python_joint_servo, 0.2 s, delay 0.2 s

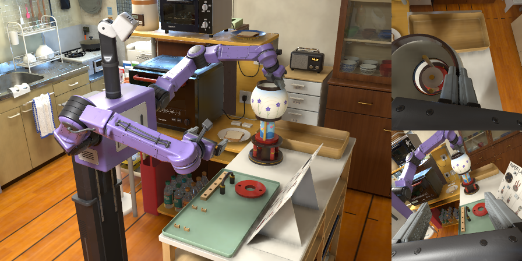R joints 138 28 24 78 74 -98 116, 545 -100 438, -18 97 -15, 96 13 -24, 94. L joints 162 61 23 81 50 106 44, 509 619 399, 16 55 -82, 97 -25 3, 6. Torso joints 818. Base. Camera 1146 -1133 1000, -49 77 -41, 85 53 -2
right.servo_j([2.405, 0.494, 0.420, 1.368, 1.300, -1.717, 2.025])
right.gripper.move(0.094)
left.servo_j([2.830, 1.058, 0.393, 1.411, 0.871, 1.843, 0.773])
left.gripper.move(0.006)
torso.move(0.818)
base.move(0.000, 0.000, 0.000)

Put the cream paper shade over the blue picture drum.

left.servo_j([2.783, 1.173, 0.363, 1.536, 0.797, 1.757, 0.926])
left.gripper.move(0.000)
